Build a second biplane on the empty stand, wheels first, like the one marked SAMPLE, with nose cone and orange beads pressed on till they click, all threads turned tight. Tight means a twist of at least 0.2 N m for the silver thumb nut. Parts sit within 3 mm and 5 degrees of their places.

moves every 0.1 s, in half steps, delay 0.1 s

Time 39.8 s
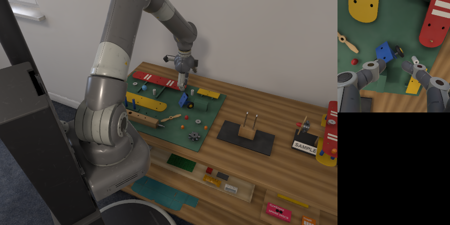C542 R517687512501600503530497595030t500472676i530624657m500526678r470623658e472555447

R502500498500494496500t500475500m500525500
R502500498498492496500t500472500m500527500
R502500498498488494500t500478500m500521500
R502502496498486494500
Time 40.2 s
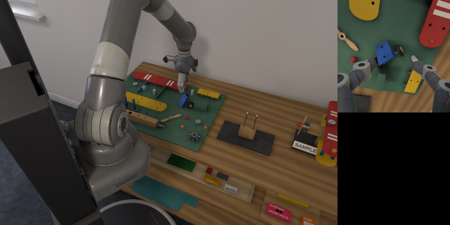C542 R517686512503600503526497597076t500450676i530624657m500550678r470624657e471555447

R502502496498486494500
R502502496498486492500
R502500496498486492500
R502500496498486492500
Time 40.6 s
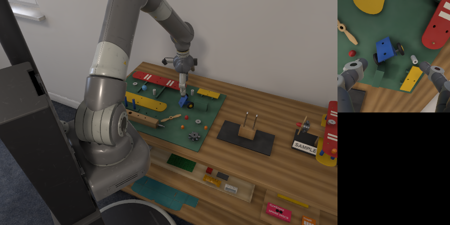C542 R518687511507600502516497599102t500437676i530624657m500562678r470624657e470554447

R502502496498486492500
R502502496498486492500
R502502496500486492500
R504502494500486492500
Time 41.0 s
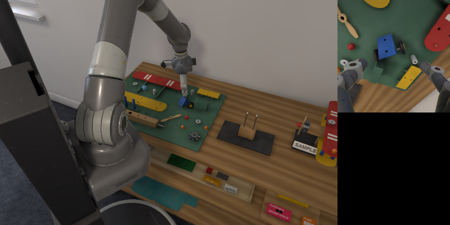C542 R518687510513599502505497600102t500436676i530624657m500562678r470624657e468554447

R504502496500486492500
R502504496500486492500
R500504496500486492500
R502504496500486492500
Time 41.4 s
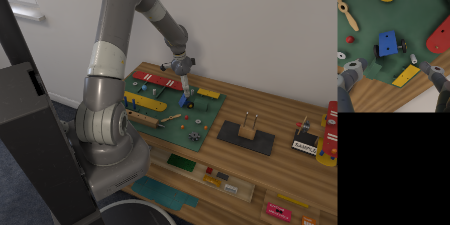C542 R519688510519598504492497600103t500436676i530624657m500562678r470624657e466553446

R504506494500486492500
R502508496500486492500
R502510496500486492500
R502510496500486492500
